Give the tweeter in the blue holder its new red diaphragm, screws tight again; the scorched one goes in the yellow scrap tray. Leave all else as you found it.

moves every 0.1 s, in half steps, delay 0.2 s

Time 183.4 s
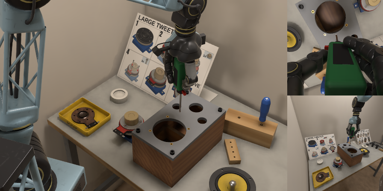C540 R527695501501600503469497595035t500477677i530523680m500536679r470517678e441579437

R408526561501546502500
R410530561502546501500
R412536560502546501500
R415542558502544501500
R422548552501540502500
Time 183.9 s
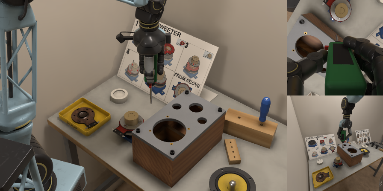C540 R502701518502600503513497599035t500477677i530523680m500536679r470517678e435578438

R432552546501534502500
R455552532502524501500
R475548516502514501500
R491540504
R498530499
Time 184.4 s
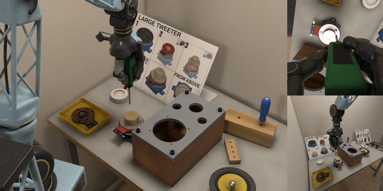C540 R483715531503600502545497589035t500477677i530523680m500536679r470517678e437580446

R501514498
hold
hold
R500498500
hold
